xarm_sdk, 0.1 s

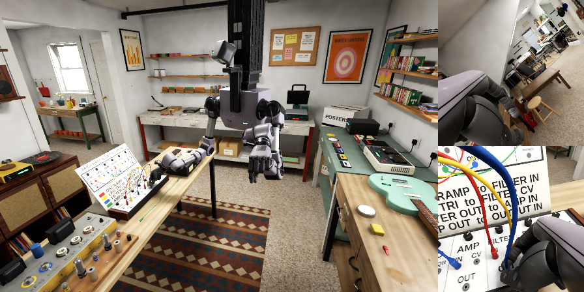R 506 -420 900, 60 8 -79, -16 -96 -22, 0, tips 15 38 124, 21 52 125, 5 45 62, -12 42 56, -28 40 51. L 566 392 1255, 43 21 -88, -84 -26 -48, 7, tips 15 -31 124, 22 -62 125, 5 -43 74, -11 -40 66, -27 -37 59. Base. Camera 1177 719 1678, -72 -58 -38, -62 79 -3
right.set_servo_cartesian([506.3, -420.3, 899.8, -164.5, -34.5, -18.2])
right.set_gripper_position(0)
right.move_thumb(14.8, 37.7, 124.3)
right.move_index(20.9, 52.4, 124.8)
right.move_middle(5.0, 45.0, 62.2)
right.move_ring(-11.7, 42.3, 56.0)
right.move_little(-27.6, 39.7, 51.2)
left.set_servo_cartesian([566.4, 392.4, 1255.5, -151.5, 3.8, -71.0])
left.set_gripper_position(61)
left.move_thumb(15.2, -30.7, 124.3)
left.move_index(21.8, -62.1, 125.4)
left.move_middle(5.0, -43.1, 73.7)
left.move_ring(-11.3, -40.2, 65.8)
left.move_little(-27.0, -37.5, 59.2)
base.move(0.0, 0.0, 0.0)

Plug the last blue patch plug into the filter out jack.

right.set_servo_cartesian([501.7, -418.3, 890.1, -164.5, -33.6, -18.3])
right.move_thumb(16.7, 51.1, 119.7)
right.move_index(20.1, 40.7, 119.8)
right.move_middle(5.0, 45.0, 62.1)
right.move_ring(-11.6, 42.4, 55.9)
right.move_little(-27.4, 39.8, 51.1)
left.set_servo_cartesian([565.5, 393.1, 1255.5, -151.6, 3.8, -71.0])
left.move_thumb(15.2, -30.9, 124.2)
left.move_index(21.9, -62.5, 125.3)
left.move_middle(5.0, -43.7, 73.1)
left.move_ring(-11.5, -40.2, 65.9)
left.move_little(-27.4, -37.6, 59.0)
base.move(0.0, 0.1, 0.0)
